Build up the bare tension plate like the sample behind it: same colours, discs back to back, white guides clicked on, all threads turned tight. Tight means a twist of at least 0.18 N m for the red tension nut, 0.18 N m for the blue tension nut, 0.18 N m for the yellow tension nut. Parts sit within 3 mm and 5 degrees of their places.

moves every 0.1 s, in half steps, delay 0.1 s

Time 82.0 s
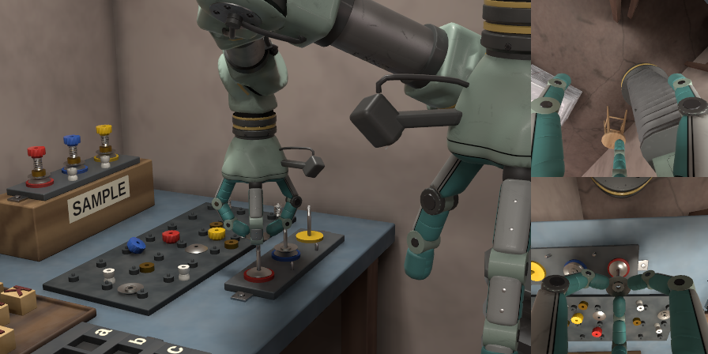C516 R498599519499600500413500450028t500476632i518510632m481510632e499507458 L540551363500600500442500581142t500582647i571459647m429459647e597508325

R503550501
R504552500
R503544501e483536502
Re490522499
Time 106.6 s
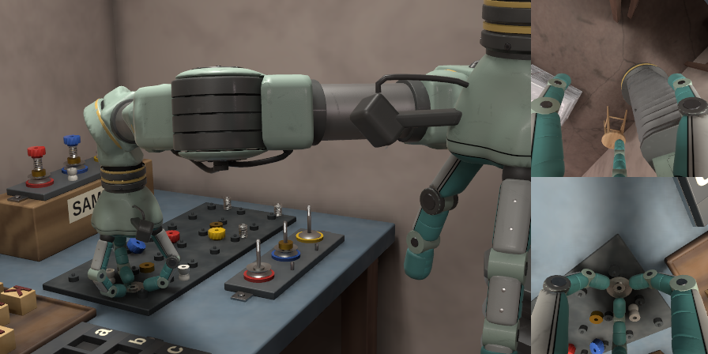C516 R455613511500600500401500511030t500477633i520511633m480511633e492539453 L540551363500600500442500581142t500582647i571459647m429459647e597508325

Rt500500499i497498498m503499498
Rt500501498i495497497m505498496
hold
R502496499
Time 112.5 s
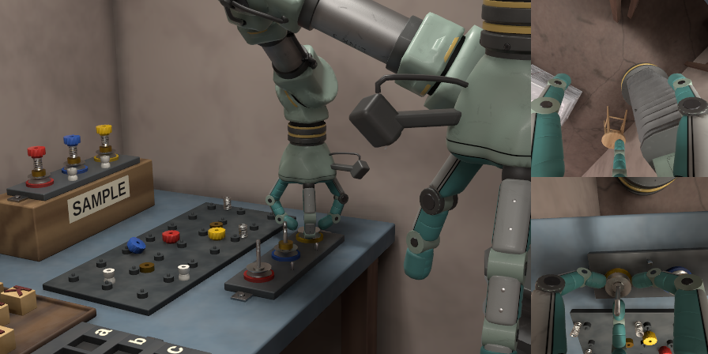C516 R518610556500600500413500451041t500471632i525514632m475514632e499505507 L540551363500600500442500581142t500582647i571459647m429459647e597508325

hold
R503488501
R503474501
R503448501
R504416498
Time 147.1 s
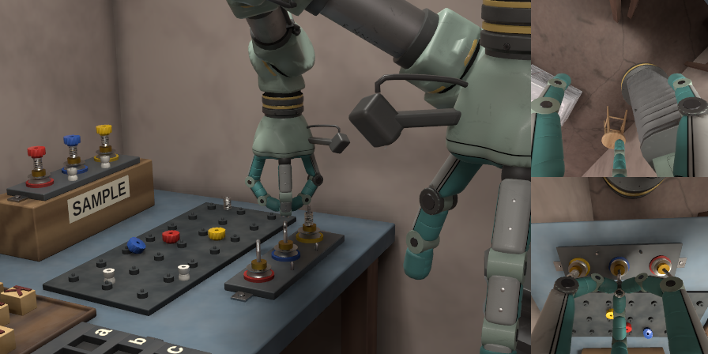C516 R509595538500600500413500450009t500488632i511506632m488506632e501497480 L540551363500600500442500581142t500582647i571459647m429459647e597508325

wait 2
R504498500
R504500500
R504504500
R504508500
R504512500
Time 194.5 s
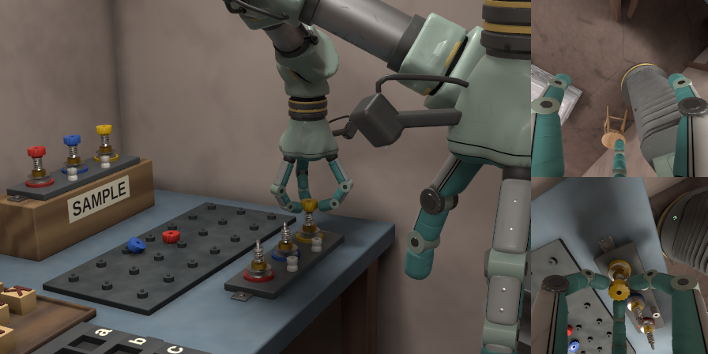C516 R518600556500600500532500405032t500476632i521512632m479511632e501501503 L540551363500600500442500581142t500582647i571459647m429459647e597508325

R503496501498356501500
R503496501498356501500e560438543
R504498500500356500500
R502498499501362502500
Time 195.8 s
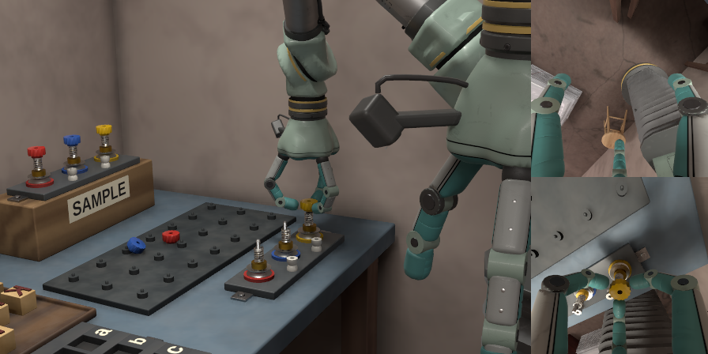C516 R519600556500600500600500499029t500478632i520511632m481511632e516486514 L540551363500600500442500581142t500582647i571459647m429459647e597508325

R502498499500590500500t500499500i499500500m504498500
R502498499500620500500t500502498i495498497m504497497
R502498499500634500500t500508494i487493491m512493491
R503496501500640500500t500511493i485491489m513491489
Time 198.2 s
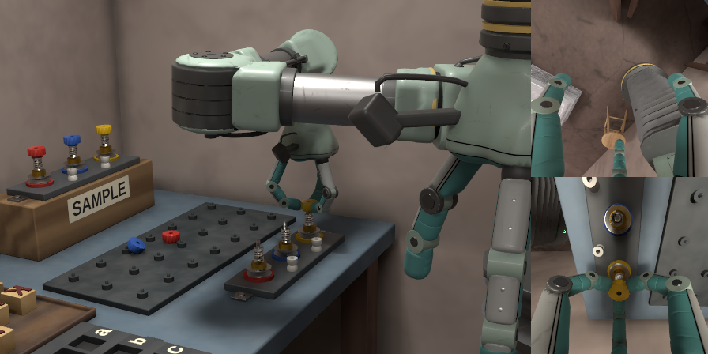C516 R518601557501600500457500590021t500481631i516509631m484509631e487543495 L540551363500600500442500581142t500582647i571459647m429459647e597508325

R503496496501642502500
R503496496501642502500
R503494496500634500500
R503494496500598500500
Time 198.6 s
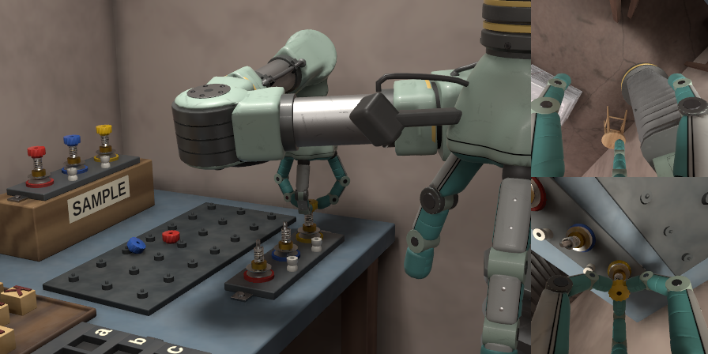C516 R519601557501600500533500594021t500481631i516509631m484509631e487553496 L540551363500600500442500581142t500582647i571459647m429459647e597508325

R502494499500556500500
hold
hold
hold
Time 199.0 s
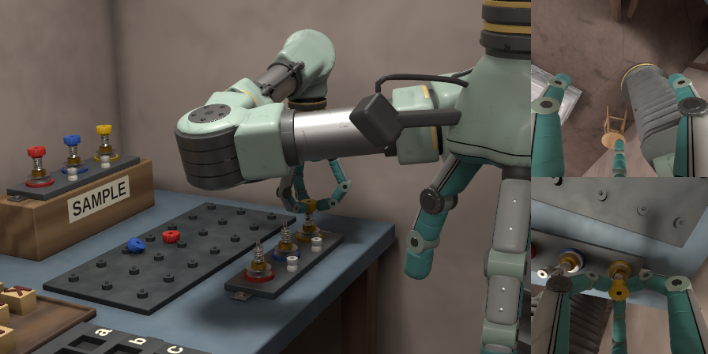C516 R519601557501600500569499572021t500481631i516509631m484509631e488559497 L540551363500600500442500581142t500582647i571459647m429459647e597508325

Ri483488486m518487484
Rt500510493i487491490m514490489
R501496497500494500500t500504498i495497497m505496497
R501496497500484500500t500499500i500501500m500501500
R501496497498448501500t500498500i501501500m499501500
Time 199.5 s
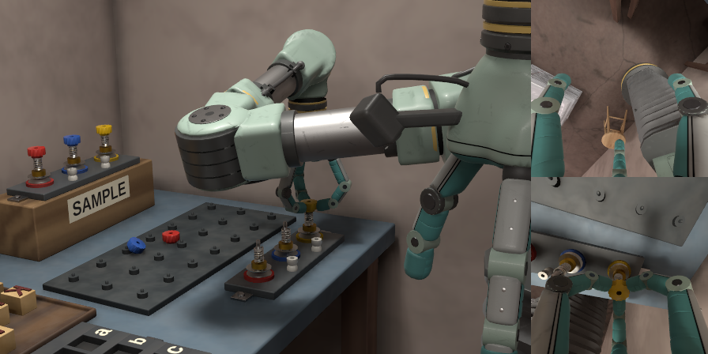C516 R519601557501600500570499572022t500480631i516509631m484509632e488559497 L540551363500600500442500581142t500582647i571459647m429459647e597508325

R501496497498408501500t500497500i502501500m498501500e494452489
R502496499498376501500t500497499i502500499m498501499
R504496498500360500500i502500499
R504498500500356500500t500499500
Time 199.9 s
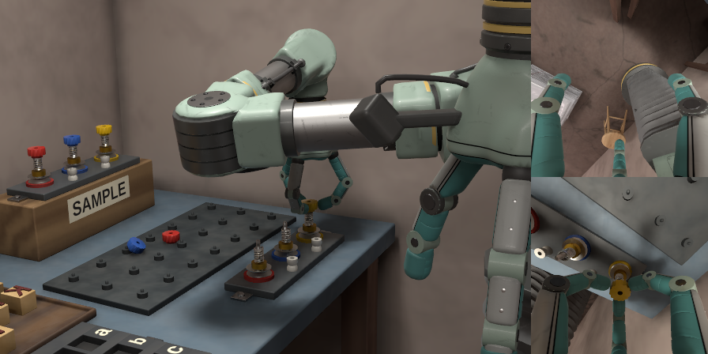C516 R518601556501600500527500596029t500477631i519511632m481510632e487550495 L540551363500600500442500581142t500582647i571459647m429459647e597508325

R504498500501354502500
R503498501501354502500
R502496499500354500500m499501500e503428489
R502496499500354500500t500500501i501500501m499501501
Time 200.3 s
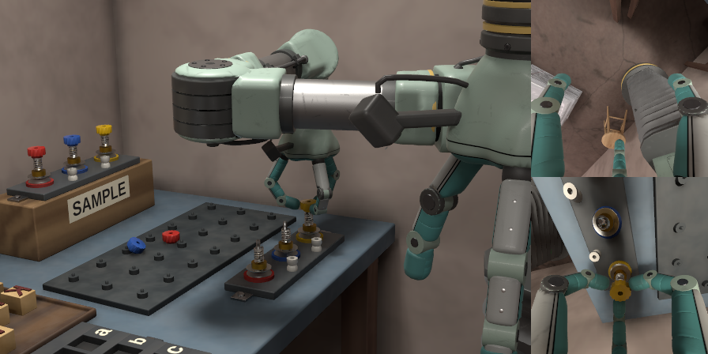C516 R519601556500600500459500591030t500476631i520512631m481511631e487543495 L540551363500600500442500581142t500582647i571459647m429459647e597508325

R502496499500354500500m499501501
R503496501500354500500m499501501
R502496499500354500500i501501501
R502496499501354502500t500499500
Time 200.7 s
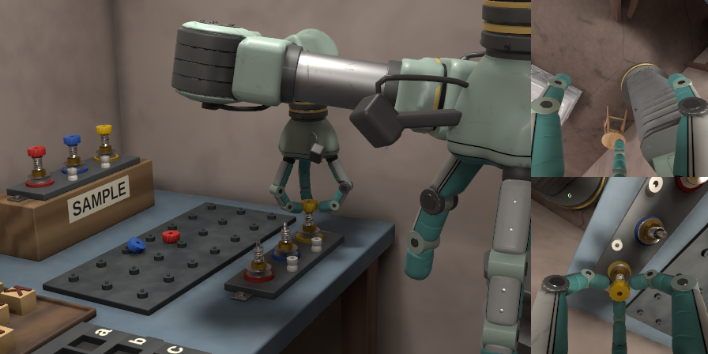C516 R519601556500600500406500533031t500476632i520512632m480512632e488531495 L540551363500600500442500581142t500582647i571459647m429459647e597508325

R502498499501354502500
R503498501500354500500e521430509
R503498501500354500500
R503496501500354500500
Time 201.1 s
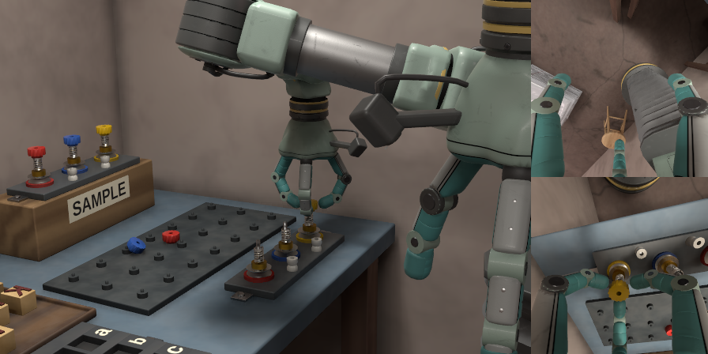C516 R519601556499600500410500455033t500475632i521512633m479512632e491520497 L540551363500600500442500581142t500582647i571459647m429459647e597508325

R503496501500354500500
R502496499501354502500
R502496499501354502500
R502496499501354502500
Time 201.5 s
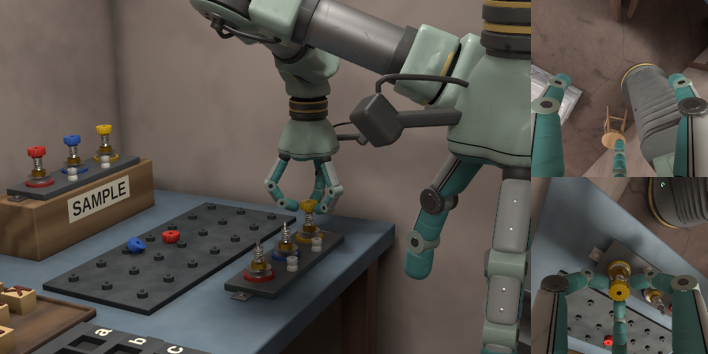C516 R518601556500600499480499402033t500475632i521512633m479512632e497506501 L540551363500600500442500581142t500582647i571459647m429459647e597508325

R502498499500354500500e542436527
R502498499500354500500
R503498501500354500500
R503496501501356502500
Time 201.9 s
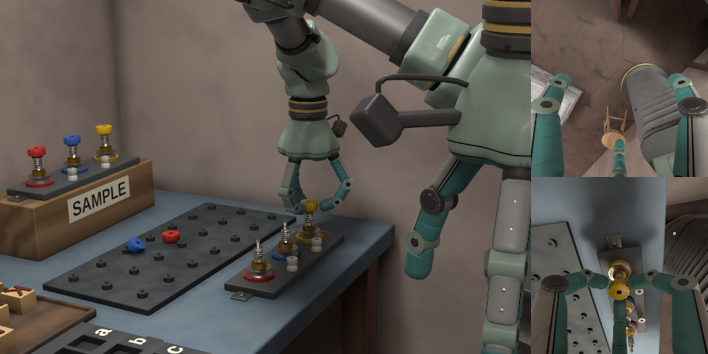C516 R518601556500600499557499418033t500475632i521512633m479512632e505496506 L540551363500600500442500581142t500582647i571459647m429459647e597508325

R503496501501356502500
R502496499500354500500
R502496499500354500500
R502496499500354500500
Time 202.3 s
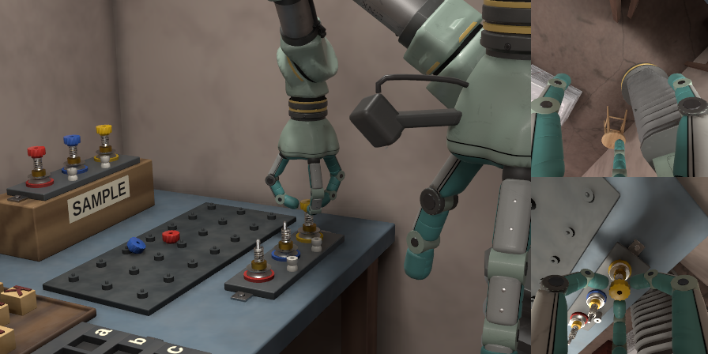C516 R519601556500600499596500473033t500475632i521512633m479512632e512489511 L540551363500600500442500581142t500582647i571459647m429459647e597508325

R503496501501362502500e549470535
R503498501501400502500
R503498501501442502500
R502498499500476500500
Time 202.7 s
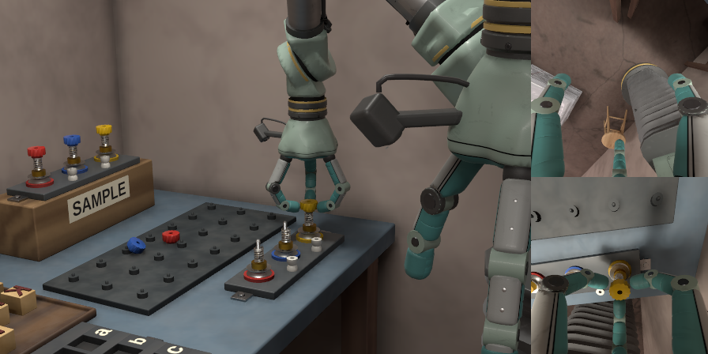C516 R519600557500600500587500549033t500475632i521512633m479512632e521483518 L540551363500600500442500581142t500582647i571459647m429459647e597508325

hold
hold
hold
R504498500500504500500t500505500i496498500m503498500
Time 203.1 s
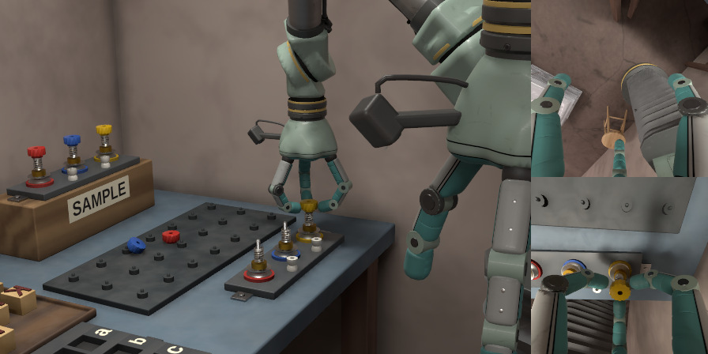C516 R518601556501600500584500555033t500475632i521512633m479512632e521483518 L540551363500600500442500581142t500582647i571459647m429459647e597508325

R504498500500514500500i496497500m504497500
R504498498500552500500t500505500i496497500m504497500
R502496499500592500500t500501500i500499500m504498500
R502496499500622500500t500501499i495498497m504498498
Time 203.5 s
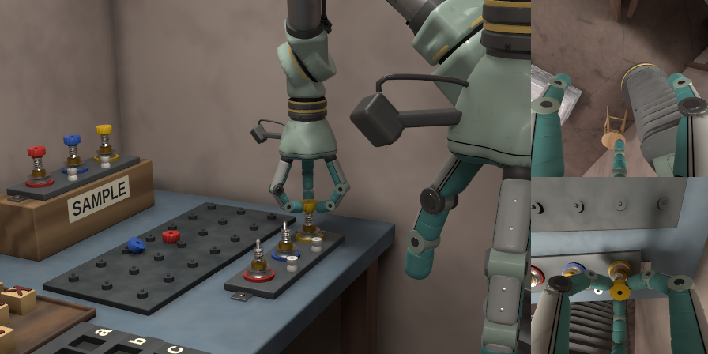C516 R519601556501600500591500542025t500480633i519510633m483510633e520484517 L540551363500600500442500581142t500582647i571459647m429459647e597508325

R503498501500636500500t500507495i486494491m511493492
R503498501501640502500t500513491i480490485m517489486
R503496501501642502500t500510494i484492489m513492490
R502494499500642500500t500509495i485493490
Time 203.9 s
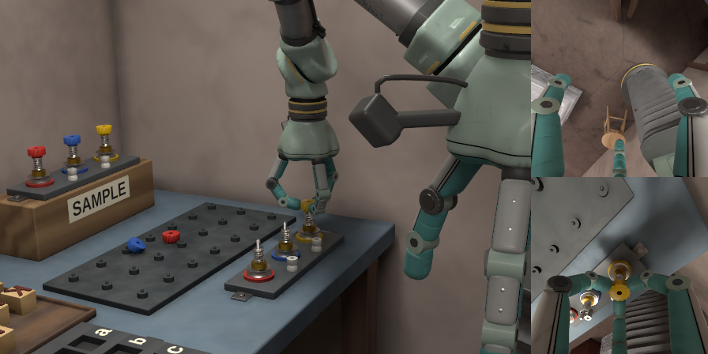C516 R519601556500600499596500470021t500481631i517509632m485509631e511490511 L540551363500600500442500581142t500582647i571459647m429459647e597508325

R502494499500642500500
R502496499500642500500
R503496501500644500500
R503496501500644500500
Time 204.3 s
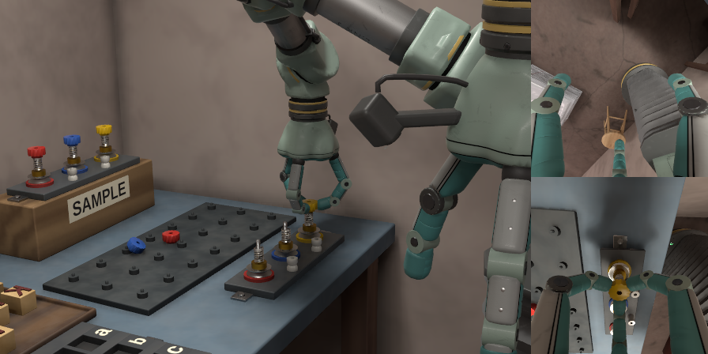C516 R518601556500600499547500412021t500481631i517509632m485509631e502499504 L540551363500600500442500581142t500582647i571459647m429459647e597508325

R504496500500644500500
R504496500500642500500
R504496498500642500500
R504496498500644500500t500510494i485492490m513492490
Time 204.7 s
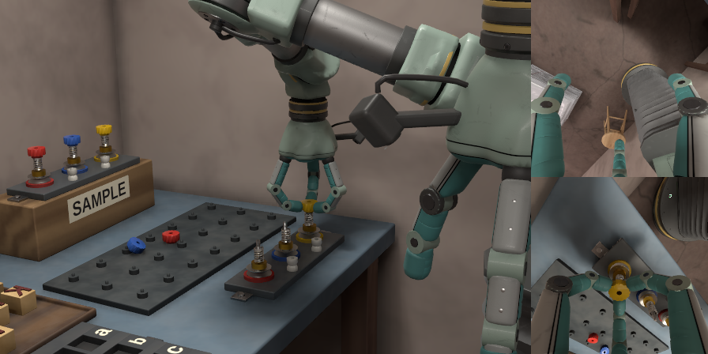C516 R518601557499600500470500405021t500481631i517509632m484509631e495511499 L540551363500600500442500581142t500582647i571459647m429459647e597508325

R504496498500644500500t500512493i483491488m515491488
R504494498500644500500t500513491i481490485m517490486e478564480
R504494498500644500500t500514491m518490485
R504494498500644500500i481490485
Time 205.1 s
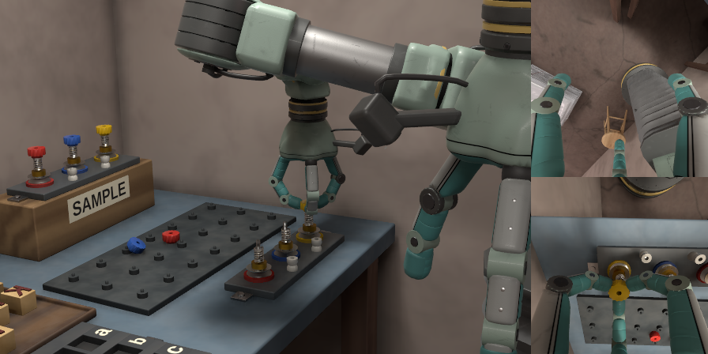C516 R518601557500600501407500463021t500481631i516509631m484508631e490524496 L540551363500600500442500581142t500582647i571459647m429459647e597508325

R504496498500642500500
R504496498500642500500
R504494498500642500500
R504494498500644500500
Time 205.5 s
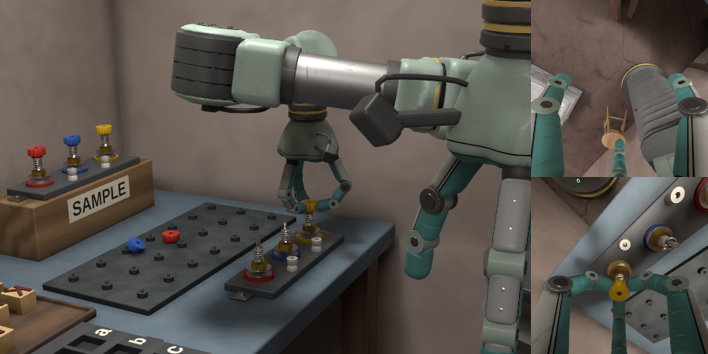C516 R518601557500600501405500530021t500481631i516509631m484508631e488533495 L540551363500600500442500581142t500582647i571459647m429459647e597508325

R504494498500644500500e494562494
R504494498501644502500
R504494498501644502500
R504494498501644502500
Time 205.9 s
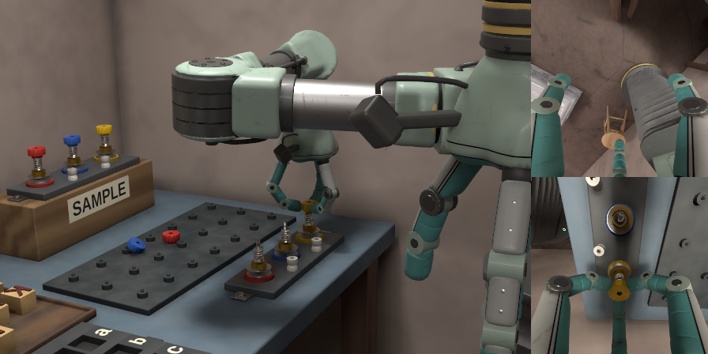C516 R518601557501600501454500589021t500481631i516509631m484509631e487543494 L540551363500600500442500581142t500582647i571459647m429459647e597508325

R504496498500644500500
R504496498500644500500
R502494499500636500500
R502494499500600500500
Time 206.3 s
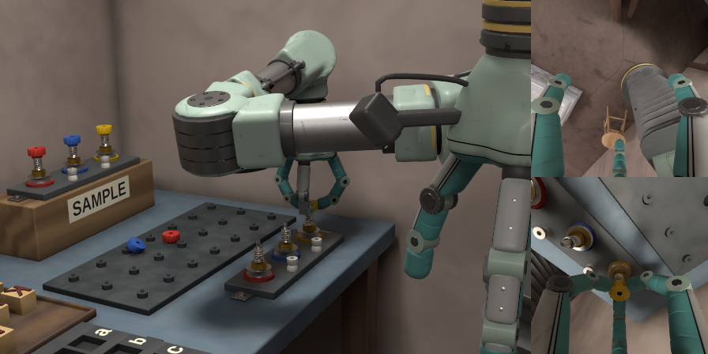C516 R519601557501600500531500595021t500482631i516509631m484509631e487554496 L540551363500600500442500581142t500582647i571459647m429459647e597508325

hold
R502494499501524502500t500511492i483490487m517490487
Rt500509494i486491490m514492490
hold
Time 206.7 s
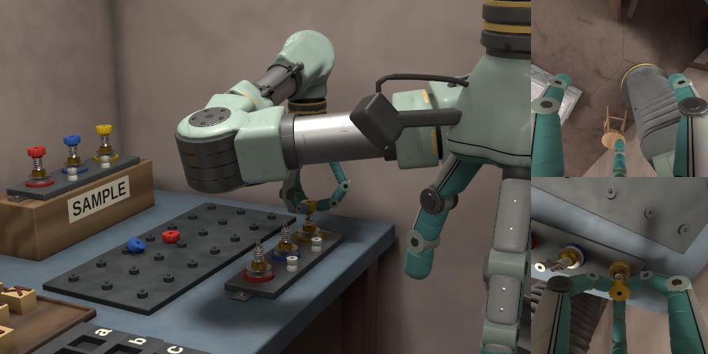C516 R519601557501600500561500579021t500481631i516509632m484509631e488560497 L540551363500600500442500581142t500582647i571459647m429459647e597508325

Rt500511493i484491488m516490488
R502496499500498500500t500509495i486492491m513492491
R502496499500494500500t500503498i495497497m505497497
R502496499500484500500t500499500i501500500m499500500
R502496499500450500500t500498500i501501500m499501500
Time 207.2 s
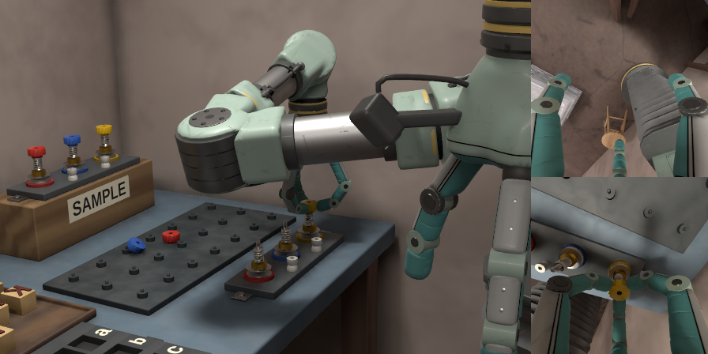C516 R519601557501600500560500580022t500481631i517509632m484509632e488559497 L540551363500600500442500581142t500582647i571459647m429459647e597508325

R502496499500410500500t500497500i502501500m498501500
R504496498500380500500t500497499i503501499m498502499
R502496499500364500500
R502496499500360500500t500499500
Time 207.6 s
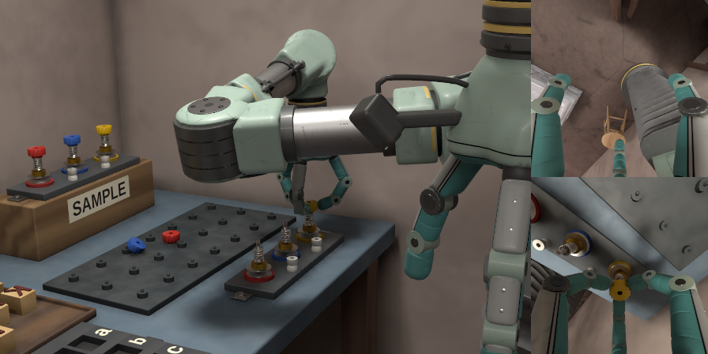C516 R518601556500600500517500598029t500477631i520511632m481511632e487553496 L540551363500600500442500581142t500582647i571459647m429459647e597508325

R502498499500358500500m499501501
R503498501500358500500t500499501i501501501m499501501e500428487
R503498501500358500500
R504496498500358500500
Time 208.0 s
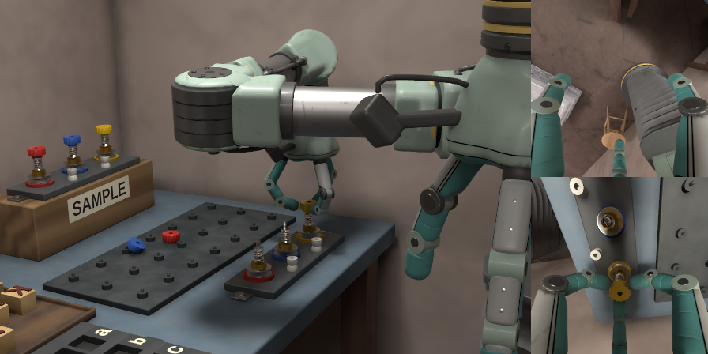C516 R518601556500600500443500582032t500476632i521512632m480512632e487541495 L540551363500600500442500581142t500582647i571459647m429459647e597508326

R502496499500358500500m499500500
R502496499500358500500t500500501
R503498501500356500500
R503496501500356500500
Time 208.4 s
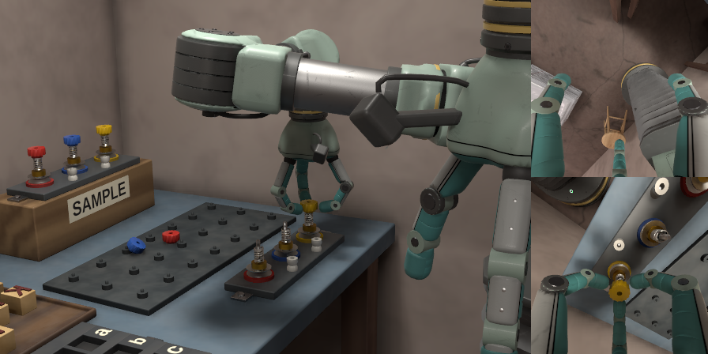C516 R518601556500600500404500528033t500476632i521512633m479512632e488533495 L540551363500600500442500581142t500582647i571459647m429459647e597508326

R503496501500358500500
R502496499500358500500
R502498499500358500500
R502498499500358500500e525430512
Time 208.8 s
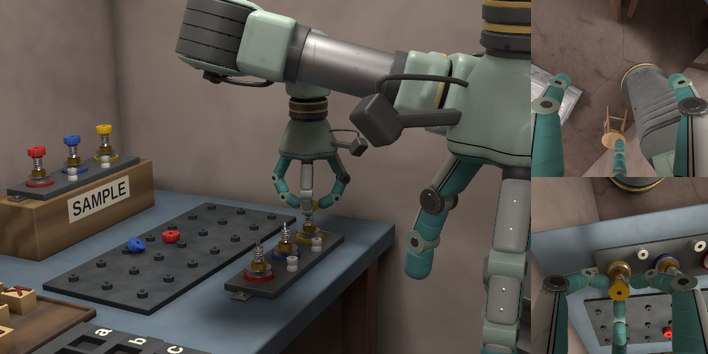C516 R518601556500600500412500452033t500476633i521512633m479512632e491523496 L540551363500600500442500581142t500582647i571459647m429459647e597508326

R503496501501358502500
R503496501501358502500
R504496500500358500500
R504498498500358500500
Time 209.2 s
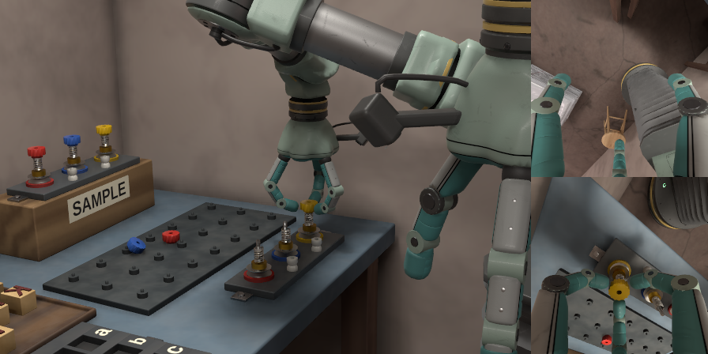C516 R518601557499600500472500404033t500476633i521512633m479512632e495511499 L540551363500600500442500581142t500582647i571459647m429459647e597508325

R502496499500356500500
R502496499500356500500
R502496499500358500500e550436530
R502498499501358502500
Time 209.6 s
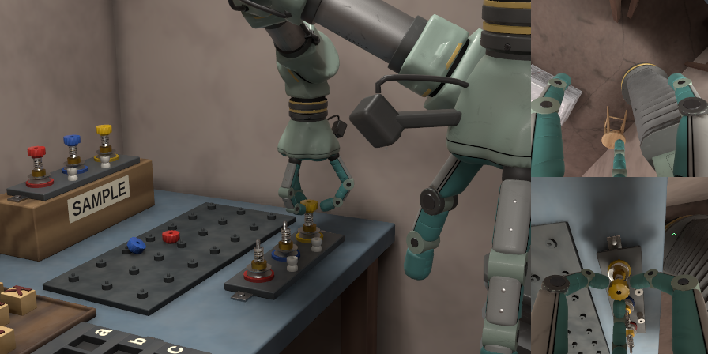C516 R519601556500600499548499412033t500476633i521512633m479512632e501501503 L540551363500600500442500581142t500582647i571459647m429459647e597508325

R502498499501358502500
R503496501500358500500
R503496501500358500500
R503496501500358500500
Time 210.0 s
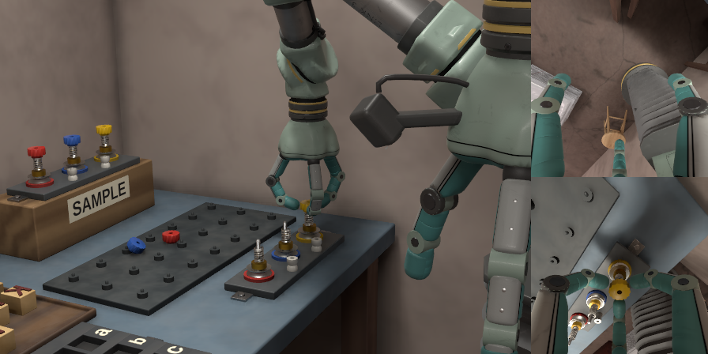C516 R519601556500600499596500472033t500476633i521512633m479512632e511491509 L540551363500600500442500581142t500582647i571459647m429459647e597508325

R502498499500364500500
R502498499501400502500
hold
hold
